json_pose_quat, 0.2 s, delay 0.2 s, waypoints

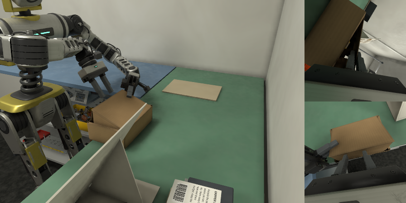R 371 43 142, 56 0 -83, 1 -100 0, 44. L 434 111 107, 43 -89 -16, 33 -1 94, 7. Base. Camera 920 -622 511, -41 80 -44, 89 46 0
{"right": {"position": [0.371, 0.043, 0.142], "rotation": [0.000, -0.956, -0.003, -0.294], "gripper": 0.044}, "left": {"position": [0.434, 0.111, 0.107], "rotation": [0.646, 0.709, 0.278, 0.050], "gripper": 0.007}, "base": [0.000, 0.000, 0.000]}

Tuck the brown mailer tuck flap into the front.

{"right": {"position": [0.398, 0.039, 0.141], "rotation": [0.005, -0.957, 0.001, -0.291]}, "left": {"position": [0.434, 0.111, 0.106], "rotation": [0.649, 0.707, 0.276, 0.050], "gripper": 0.000}}
